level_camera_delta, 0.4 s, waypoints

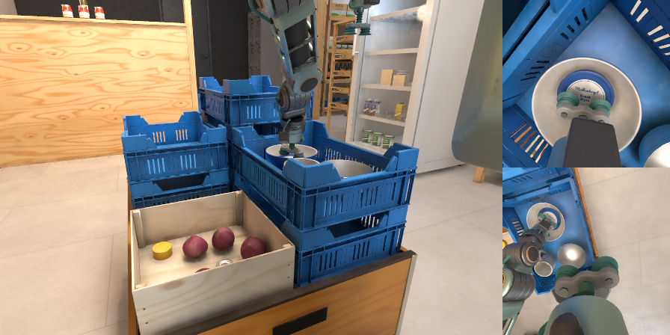R 273 -78 788, 0 100 0, 92 0 39, 40. L 116 242 789, 5 93 37, 81 18 -56, 40. Camera 816, 0 33 94, 100 1 0

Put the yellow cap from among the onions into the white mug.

R500500500500500500500 L461435475497509506500
